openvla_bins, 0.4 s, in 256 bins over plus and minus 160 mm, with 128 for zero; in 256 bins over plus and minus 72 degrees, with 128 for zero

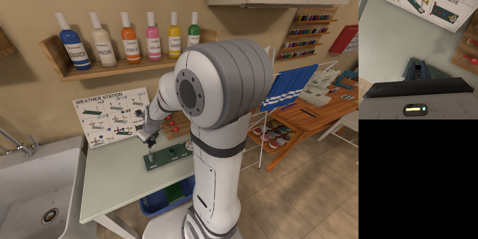R -168 108 682, -30 56 77, 58 -53 61, 14. Base. Camera 660, 0 -76 -65

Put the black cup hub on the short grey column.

125 145 114 128 129 129 0 128 128 128
